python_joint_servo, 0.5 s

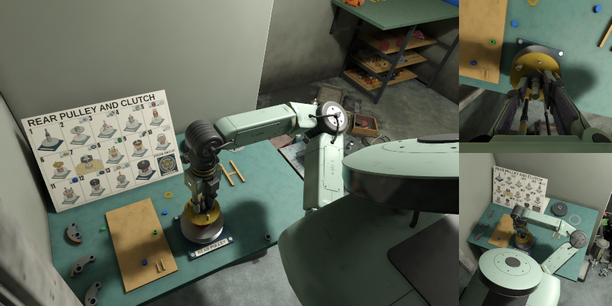R joints 41 112 -65 127 -57 95 78, 510 167 986, 0 0 -100, 25 -97 0, 29. Torso joints 611. Base. Camera 51 379 1699, 60 -37 -71, -46 -88 7
arm.servo_j([0.720, 1.963, -1.130, 2.212, -0.999, 1.656, 1.355])
arm.gripper.move(0.029)
torso.move(0.611)
base.move(0.000, 0.000, 0.000)

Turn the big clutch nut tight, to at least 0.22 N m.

arm.servo_j([0.714, 1.954, -1.138, 2.214, -1.005, 1.664, 1.991])
